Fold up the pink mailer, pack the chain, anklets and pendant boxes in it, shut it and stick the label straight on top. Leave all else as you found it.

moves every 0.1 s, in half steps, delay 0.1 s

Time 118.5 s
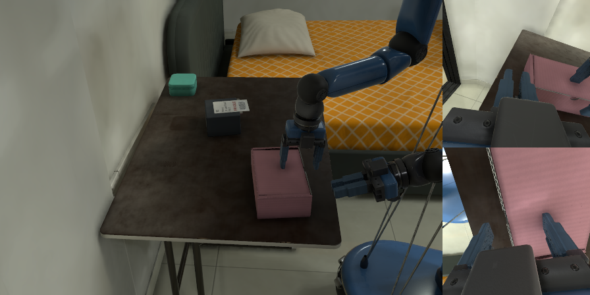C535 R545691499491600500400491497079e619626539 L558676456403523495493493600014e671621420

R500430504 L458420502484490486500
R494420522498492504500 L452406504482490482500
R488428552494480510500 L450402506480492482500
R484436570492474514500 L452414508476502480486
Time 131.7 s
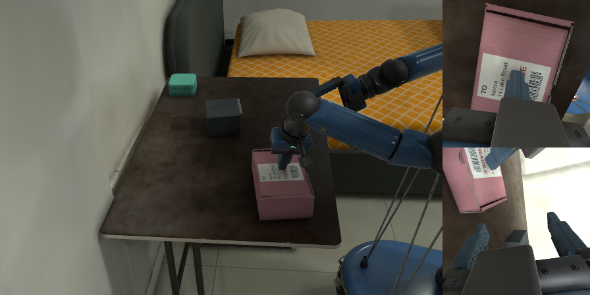C535 R558663524409536480464407498094e682630572 L533686495485593533599513508000e615647449

L540504500
L524514500
L508522502
L500524500
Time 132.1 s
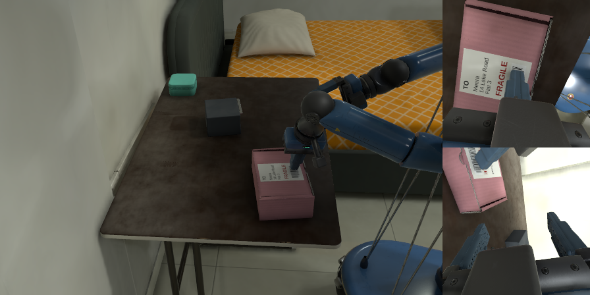C535 R559663524409536480464407498094e682630572 L541687495485593533599513508000e622649447

L500514500
hold
hold
hold
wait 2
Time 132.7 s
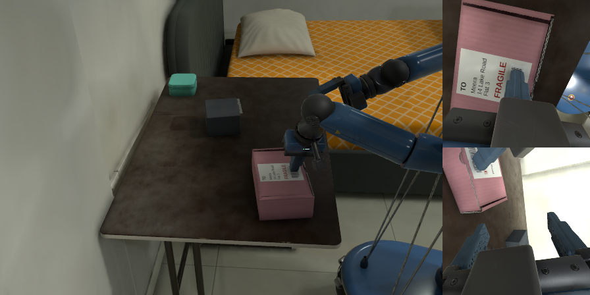C535 R558663524409536480464407498094e682630572 L541688495485593533599513508000e622649447

R498500500
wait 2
L500472496500500500500
L502434486502498502540
L506428460506496508540
L516448434508496512540
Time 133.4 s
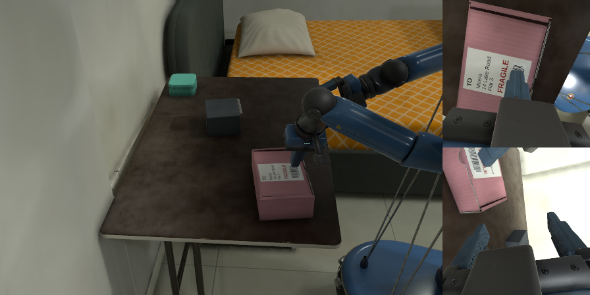C535 R558663524409536480464407498094e682630572 L541682494484593534599514509000e622649447

L520464418508494514540
L520470414508492514540
L518474414510492514540
R498500502 L518474414510494516540
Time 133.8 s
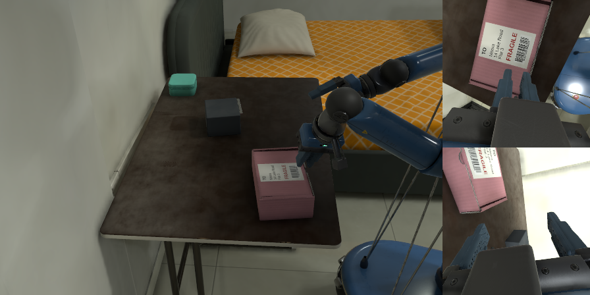C535 R558663524409536480464407498094e682630572 L545672477473588538596523514023e632652440

L518474416508494516540
L518474420508492514540
L514478434506494512528
L510484452504496510500
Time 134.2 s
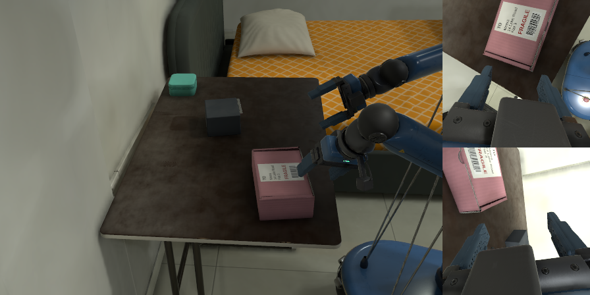C535 R558663524409536480464407498094e682630571 L549666458461581543592533521081e644652438

L504494474
hold
L500500500
hold
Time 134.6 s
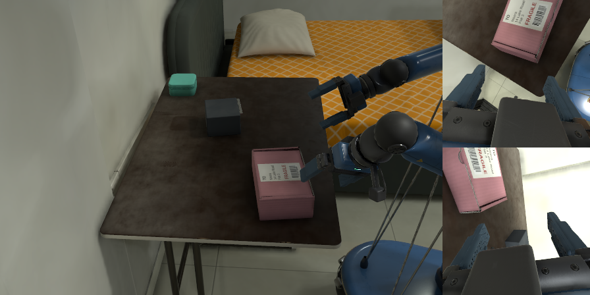C535 R558663524409536480464407498094e682630571 L550664451456579544590537524094e646652438

L500500500
hold
hold
hold
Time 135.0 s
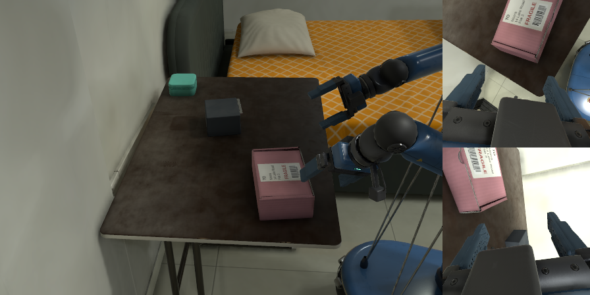C535 R558663524409536480464407498094e682630571 L550664451457579544590537524094e646652438

hold
hold
hold
hold
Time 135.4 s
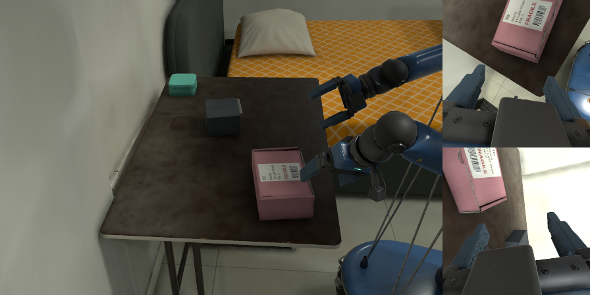C535 R558663524409536480464407498094e682630571 L550664452457579544590536524094e646652438

done
